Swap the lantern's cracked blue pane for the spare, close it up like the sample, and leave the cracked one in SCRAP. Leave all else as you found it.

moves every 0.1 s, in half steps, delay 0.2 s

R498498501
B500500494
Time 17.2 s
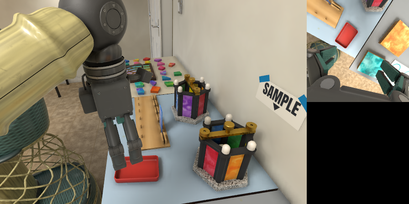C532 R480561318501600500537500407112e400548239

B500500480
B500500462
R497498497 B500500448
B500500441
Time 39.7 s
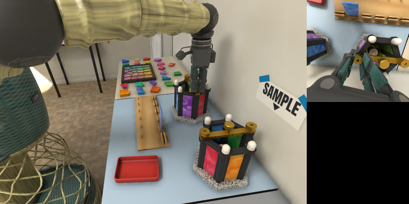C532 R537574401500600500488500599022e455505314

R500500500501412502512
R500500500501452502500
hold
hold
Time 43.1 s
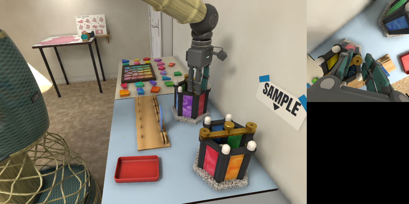C532 R537574401500600500417501444034e439470349

R500498500500618500500
R500500500499618498500e480486571
R501498502497618499500
R498498501500618500500
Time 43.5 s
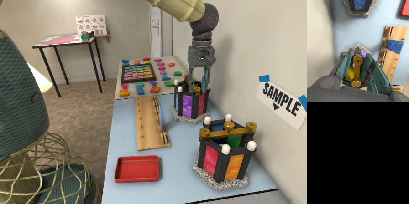C532 R537575401500600500409500540034e435466365

R499500503500618500500e481496575
R500500500499610498481
R500500500499570498500
hold
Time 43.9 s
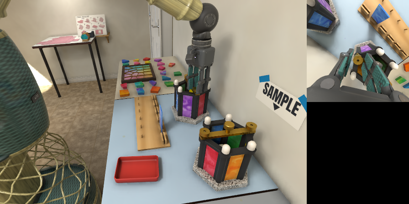C532 R537575401500600500462500592032e431465381

R500498500500502500500
hold
hold
R500500500500450500490
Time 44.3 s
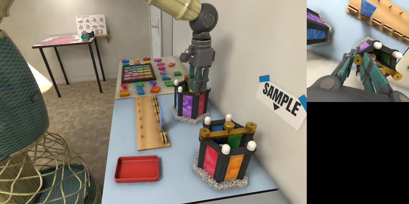C532 R537575402500600500472500596023e430465384

R500500500500400500500
R499500498501382502500
R499500498501380502500e522506417
R500500500501380502500
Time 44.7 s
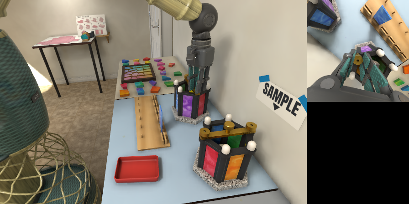C532 R537575402501600500423501564023e432464374

R500500500501382502500e524514418
R500500500501382502500
R500500500501382502500
R500500500501382502500e526528426
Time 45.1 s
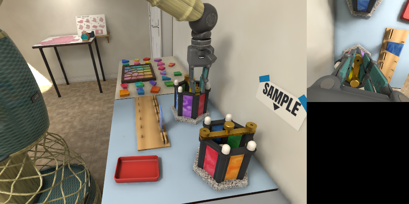C532 R537574402501600499402501480023e437467357

R500500500501382502500
R499500498501380502500
R500500500501382502500e524536438
R500500500501384502500
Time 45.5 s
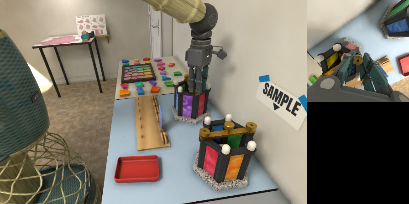C532 R537574401501600500454500411023e441472343

R500500500501386502500
R500500500501386502500e519540453
R500500500501386502500
R500500500501388502500e520540459
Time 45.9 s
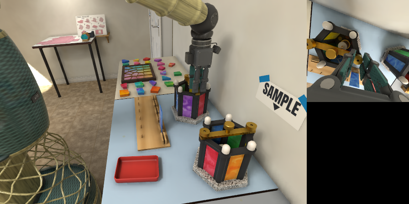C532 R537574401500600500538500408023e446480332

R500500500500388500500
R500500500500388500500e516538465
R500500500501390502500
R500500500501392502500
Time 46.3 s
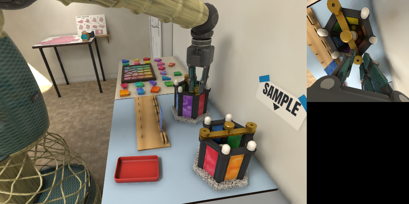C532 R537574401501600500595499468023e450489324

R500500500500392500500e513534475
R500500500500392500500
R500500500501392502500
R500500500501392502500e512532482
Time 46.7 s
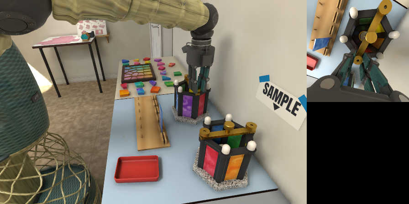C532 R537574401501600500583499555023e452496319

R500500500500392500500
R500500500500392500500e511532485
R500500500500394500500
R500500500500396500500e509528490
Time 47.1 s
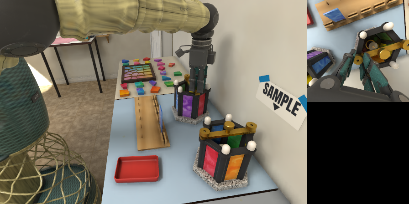C532 R537574401501600500527500596023e455502315

R500500500498396501500
R500500500498396501500e508524492
R500500500500412500512
R500500500500454500500
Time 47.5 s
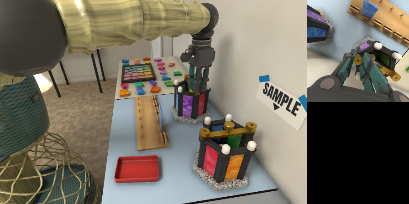C532 R537574401501600500451500587022e456508313

hold
R497500503498498501500
hold
hold
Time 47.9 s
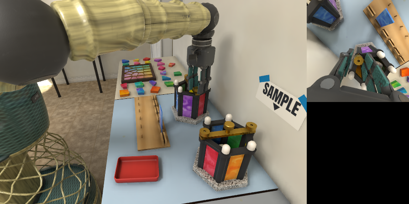C532 R537574401501600500434501575035e457509312

hold
R501500502500544500500e498496501
R501500502502586499500
R500500500500602500500
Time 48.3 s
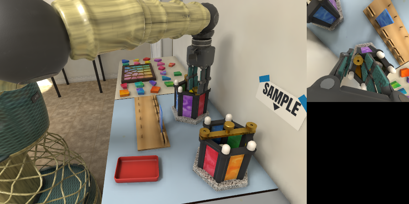C532 R537574401500600500444500583035e457509313

R498498501500604500500e491474510
R499498503499604498500
R498498501500606500500e491474510
R500498500500608500500
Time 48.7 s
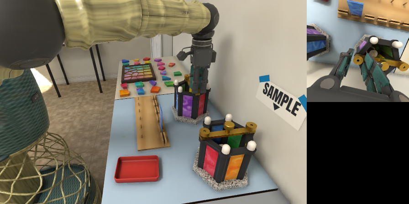C532 R537574401500600500518500598035e455503315

R500500500500608500500e491474515
R500498500499608498500
R498500501499608498500e490470517
R499498503500608500500
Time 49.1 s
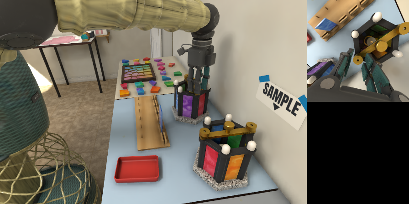C532 R537574401500600500584500555035e453497318

R498500501500608500500e490470522
R500498500499608498500
R500498500500606500500
R500498500500606500500e486468530
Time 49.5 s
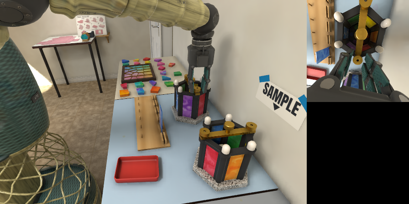C532 R537574401500600500597500476035e450489323

R500500500500608500500
R500500500499612498500e484466535
R498498501499612498500
R498498501500614500500e483466542
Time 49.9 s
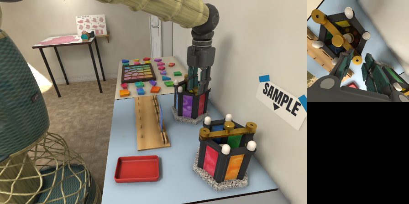C532 R537574401500600500549500413035e447482330

R501498502500614500500
R500500500500616500500e482468551
R498498501500618500500
R498498501500618500500e479468559
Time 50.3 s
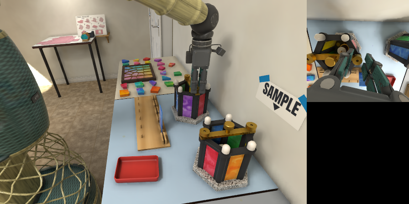C532 R537574401500600500455500411035e443475340

R501498502499618498500
R500500500499618498500e479474565
R498498501500618500500
R500498500500618500500e479482569
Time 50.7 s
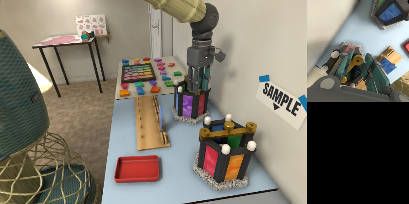C532 R537574401501600500405501468035e438468354

R501500502500620500500
R499500503500618500500e480490576
R498498501499618498500
R500498500499618498500e480498576
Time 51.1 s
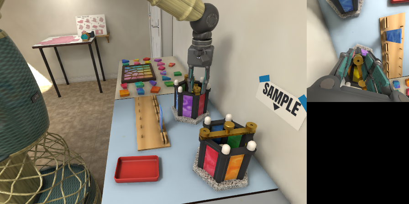C532 R537574401500600501423500563035e433465369

R500498500500604500481
R500500500500558500500
R500500500500518500500
hold
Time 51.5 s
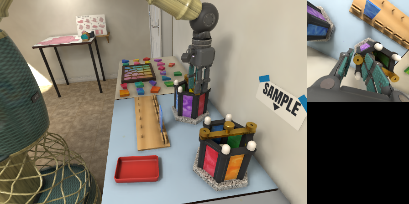C532 R537574402500600501471500596023e430465383

hold
hold
R500500500498450501490
R500500500498400501500
R499500498500382500500
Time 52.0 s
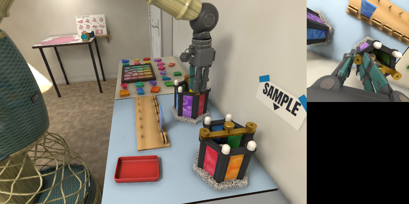C532 R537574402500600500468500595022e431465381

R499500498500382500500e521502420
R499500498501380502500
R499500498501380502500
R500500500501382502500e522518424
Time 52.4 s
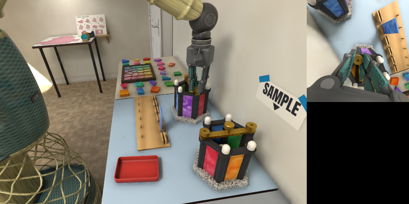C532 R537574402501600499403501525022e434465365

R500500500501382502500
R502500499501380502500
R502500499501382502500e525532429
R502500499501382502500
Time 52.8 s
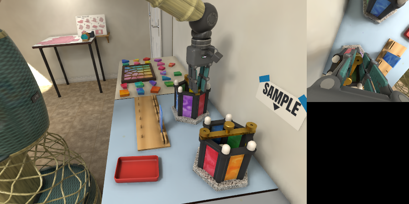C532 R537574401501600500414501449022e439469350

R501500497501382502500e524536438
R500500500501384502500
R500500500501386502500e522538450
R500500500500386500500
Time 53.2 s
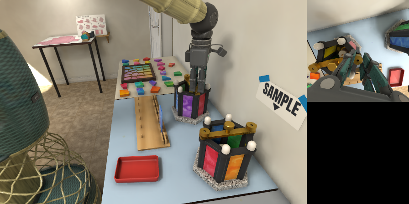C532 R537574401501600500485500401022e444476337

R500500500500386500500e521540457
R500500500501388502500
R500500500501388502500
R500500500500388500500e517538467
